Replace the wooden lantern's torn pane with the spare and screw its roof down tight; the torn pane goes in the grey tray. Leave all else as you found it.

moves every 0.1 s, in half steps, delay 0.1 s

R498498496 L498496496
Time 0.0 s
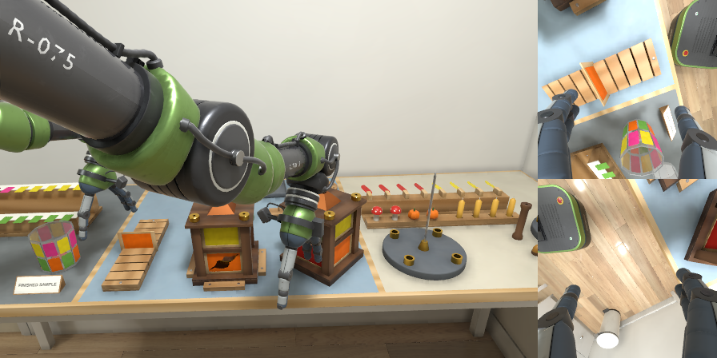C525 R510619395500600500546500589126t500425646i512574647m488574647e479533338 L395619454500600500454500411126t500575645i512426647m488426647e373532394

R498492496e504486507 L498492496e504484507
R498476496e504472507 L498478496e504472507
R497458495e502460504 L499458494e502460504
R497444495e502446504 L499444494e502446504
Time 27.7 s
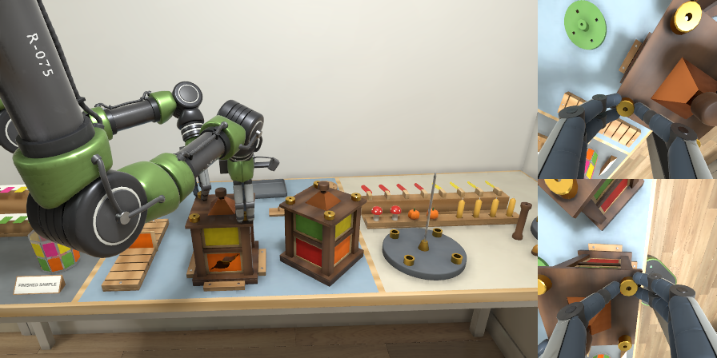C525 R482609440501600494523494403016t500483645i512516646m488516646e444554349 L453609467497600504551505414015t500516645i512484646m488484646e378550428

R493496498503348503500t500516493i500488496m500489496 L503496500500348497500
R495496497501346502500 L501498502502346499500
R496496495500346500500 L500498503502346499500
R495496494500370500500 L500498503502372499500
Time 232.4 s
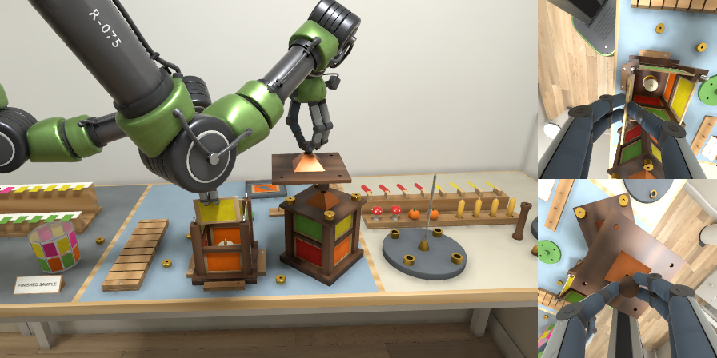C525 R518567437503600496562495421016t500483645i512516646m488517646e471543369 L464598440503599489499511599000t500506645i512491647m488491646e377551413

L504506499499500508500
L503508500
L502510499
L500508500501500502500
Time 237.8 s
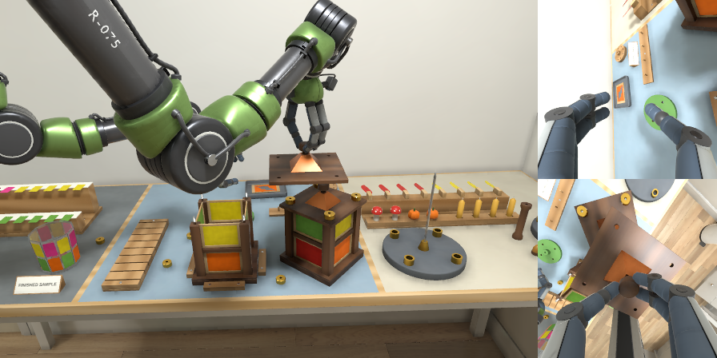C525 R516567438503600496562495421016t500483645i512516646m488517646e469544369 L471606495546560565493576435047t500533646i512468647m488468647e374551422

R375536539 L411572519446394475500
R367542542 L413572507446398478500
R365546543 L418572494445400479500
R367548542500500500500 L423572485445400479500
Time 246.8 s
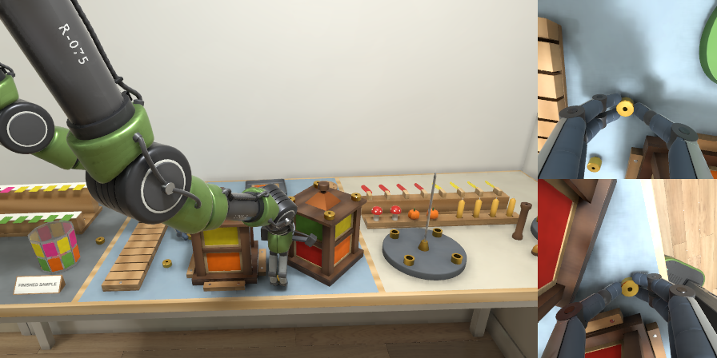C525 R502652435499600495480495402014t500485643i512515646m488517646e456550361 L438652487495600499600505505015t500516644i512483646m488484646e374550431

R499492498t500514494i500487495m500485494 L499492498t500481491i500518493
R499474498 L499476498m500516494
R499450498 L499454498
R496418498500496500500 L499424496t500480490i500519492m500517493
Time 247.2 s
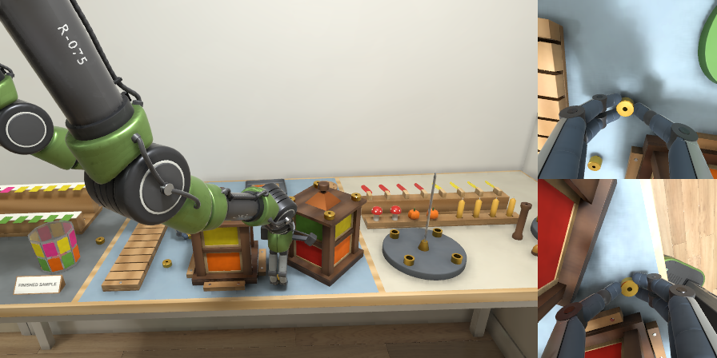C525 R502651435499600495480495402014t500484643i512515646m488517646e455550360 L438651487495600500600505505014t500515644i512484646m488484646e373550430

R495390497500490500500 L500396494t500479490
R490370498499480498500 L505376490500498500500i500520492m500518492
R485360497499470498500t500517493i500485494m500483493 L508366485500496500500t500478489i500521491
R477358498498454501500t500520491i500483493m500481492 L514366477500492500500
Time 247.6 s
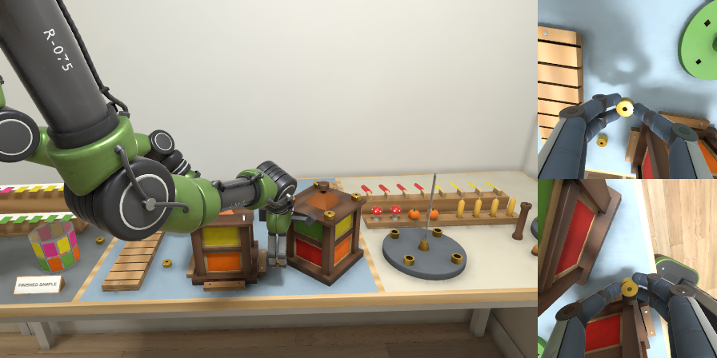C525 R502636435499600495484495401014t500484643i512515646m488517646e451552354 L438637487496600500600504505014t500515644i512484646m488484646e368552424

R470362499498438501500t500522490i500481492m500479491 L520368472500490500500
R466374500498424501500 L528372462498488501500
R460390500500414500500 L536378450498484501500
R457412500500408500500 L547390438498480501500
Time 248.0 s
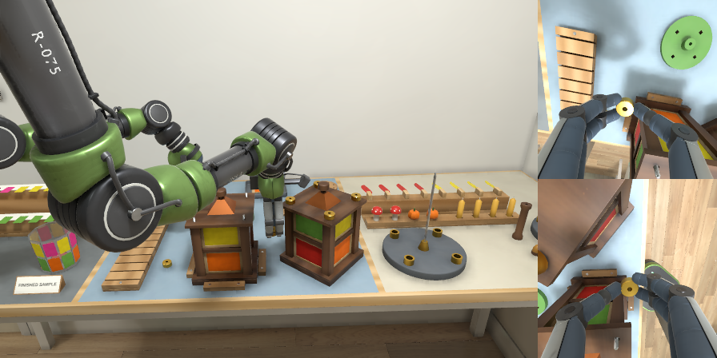C525 R498615435501600495513495401014t500485643i512515646m488517646e449553351 L441616483496600499599504510014t500515644i512484646m488484645e365553420

R456428501500404503500 L555406426500476500500
R456446501500404503500 L558440423500476500500
R456458504500404503500 L553474427500478500500
R456472504498404501500 L539506447500484500500
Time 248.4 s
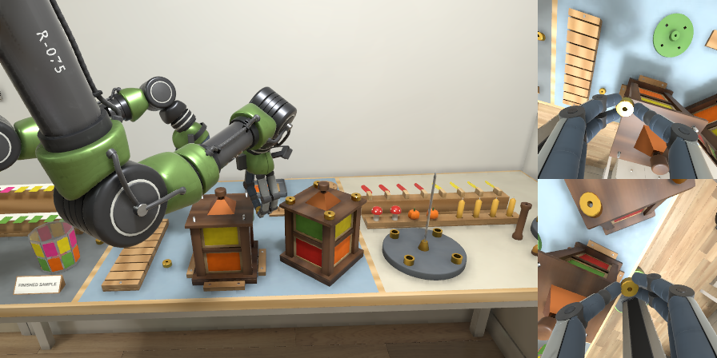C525 R491602435504600496559494419014t500485643i512515646m488517646e450552353 L449601472495600499598505521014t500515644i512484646m488484645e366553417

R456482504498404501500 L523524469
R457496503498408501500 L509524486t500479490m500519491
R460508500500416503500
R469522501500438503500
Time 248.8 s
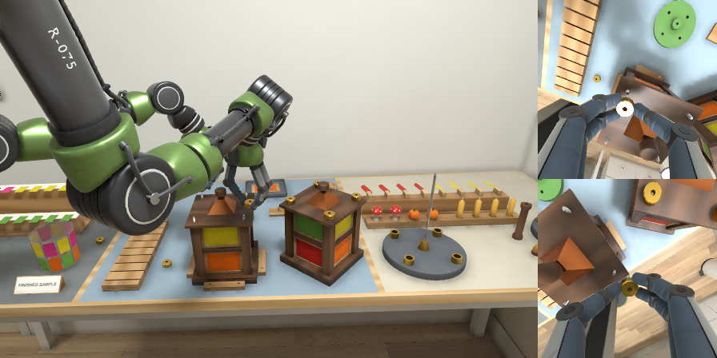C525 R485599436506600498591494460014t500485643i512515646m488517646e452551358 L454603466495600499596505528014t500515644i512484646m488484645e366553416

R480532499501460502500
R489528499500480500500
hold
hold
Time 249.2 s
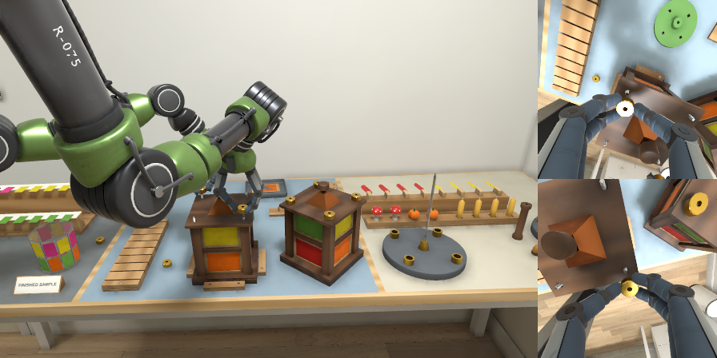C525 R481603436505600499599495487014t500485643i512515646m488517646e452551360 L454604466495600498596505528014t500515644i512484646m488484645e366553416

R499500498
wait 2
R498498501 L497500500
R498500504499500498500 L497500503
R498502510499500496500 L497502505500498503500
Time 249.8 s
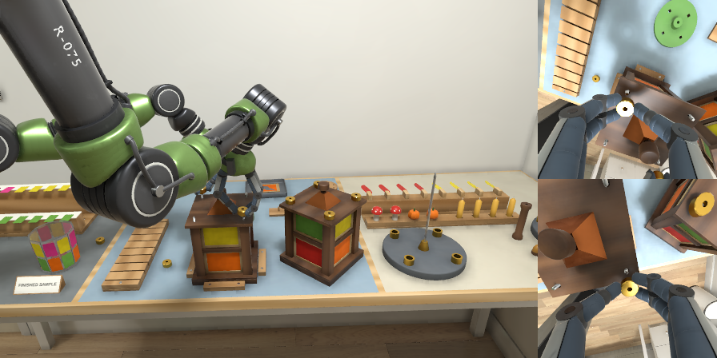C525 R481604437506600499599494488014t500485643i512515646m488517646e452551360 L454604466495600498596505528014t500515644i512484646m488484645e366553416

R498502513 L497502508
R499502514499500496500 L495502510
R499502514 L495502510
R499504511t500521491m500478490 L495504510
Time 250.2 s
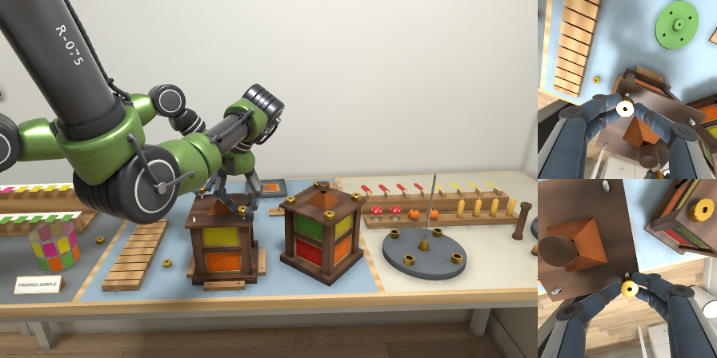C525 R481604438507600499599493488014t500485643i512515646m488517646e452550361 L454604467494600498596506529014t500515644i512484646m488484645e367553417

R498506507 L495504507
R500506503 L498506504
R498506501 L498506501
R499506498 L499508498
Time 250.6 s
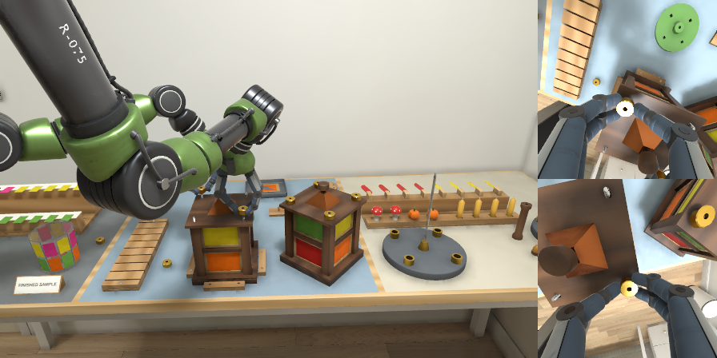C525 R481606440508600498599492488014t500484644i512514645m488516646e453550363 L453605469494600498595506529014t500515644i512484646m488484645e367553417

R499508498 L499508498
R499508498 L499508498
R499508498 L499508498
R499506498
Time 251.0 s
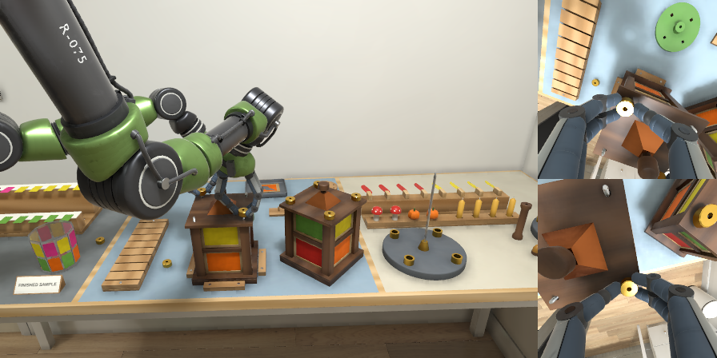C525 R481607440508600498599492488014t500484644i512514645m488516646e453550363 L453607469494600498595506529014t500515644i512484646m488484645e367553417

R499504498 L499504498
hold
hold
hold
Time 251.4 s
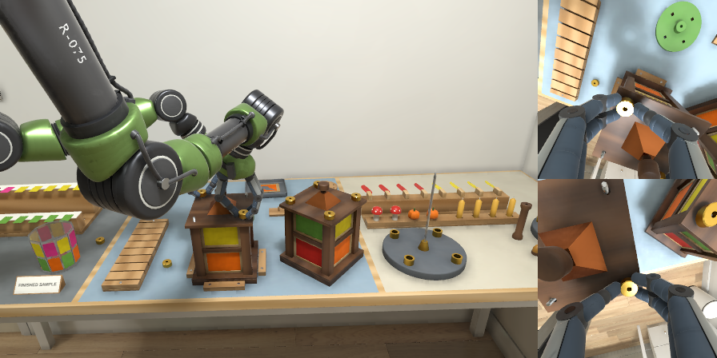C525 R481608440508600498599492488014t500484644i512514645m488516646e453550363 L453608469494600498595506529014t500515644i512484646m488484645e367553417

Lt500480491m500519491
hold
R499498498501502502500t500520491i500484493m500480491 L499498498500504500500t500481492i500519492m500518492
R499498498501512504500t500518492i500486494m500482492 L499498498500512497500t500483493i500518492m500516493
R499498498502530506500t500516494i500487495m500483493 L500498500500532497500t500485494i500516493m500515493
R499498498502566506500t500515494 L499498498499570496500i500516494m500514494
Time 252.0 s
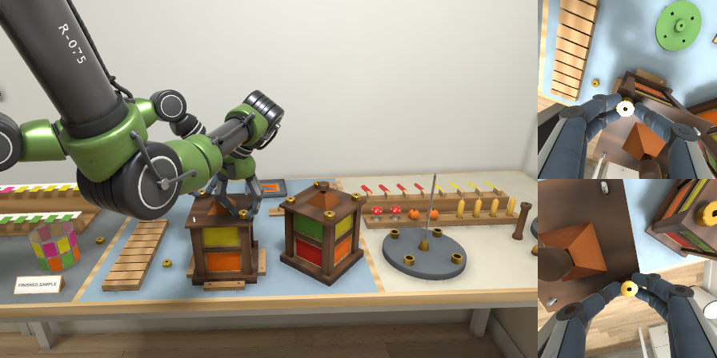C525 R481608440507600498599493486014t500484644i512514645m488516646e453550363 L453608469494600498596506527014t500516644i512484646m488485645e367553417

R498498501503600503500i500488495m500484493 L500498497499606496500t500486495i500515494
R498500501503624503500t500515494 L502498496499634496500i500514494m500513494
R498500501503636500500i500489496m500485494 L502500496499646496500t500486495m500513495
R501500502503640500500t500514495 L500500494499652496500i500513495
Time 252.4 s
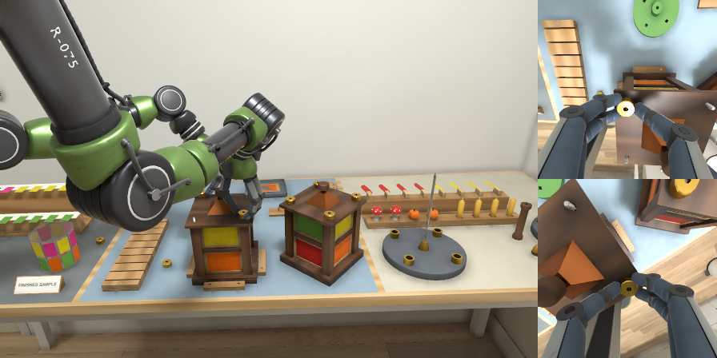C525 R481608440504600497583495445014t500484644i512514646m488516646e450552357 L453608468494600501598506481015t500516644i512484646m488485645e369553420

R501500502502642499500 L499500496499652498500
R503500500500642500500 L497500497499654498500
R503500500502628499500 L496500495500640500500
R503500500502590499500m500486494 L497500497498598501500
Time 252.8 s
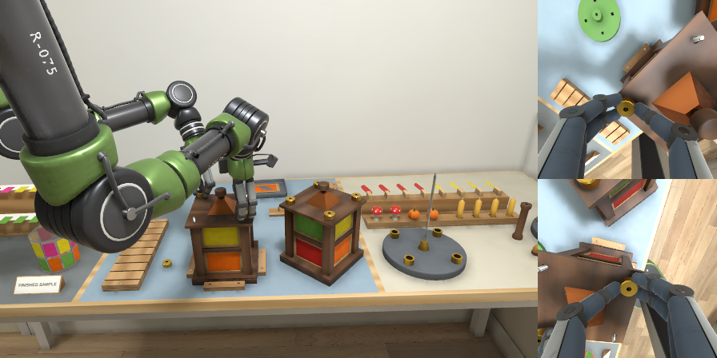C525 R482608440501600494522494403015t500483644i512514646m488516646e445553350 L453608468497600505554506416015t500517645i512484646m488485645e377550427

L497500497498556501500
R500500500
hold
hold
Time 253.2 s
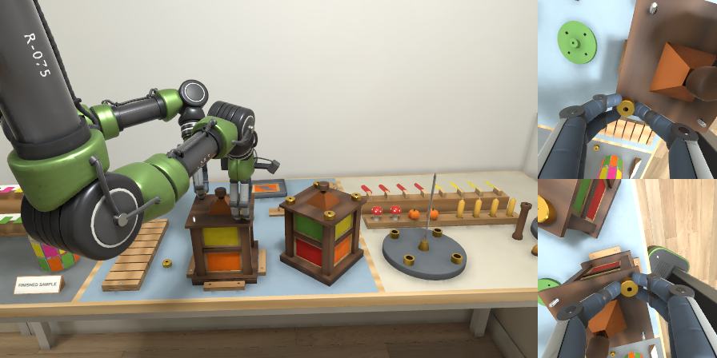C525 R482608440499600495484495401014t500484644i512515646m488517646e444554347 L453608468500600505514505401015t500517645i512484646m488485645e382548430

hold
R497498500500498500500t500509497i500492497m500490496 L499498498500498500500t500491497i500508497m500508497
R497496500500488500500t500502499i500498499m500497499 L499496498500488500500t500498499i500502499m500502499
R497496500500448500500t500499500i500501500m500501500 L500496497499448498500t500501500i500499500m500499500
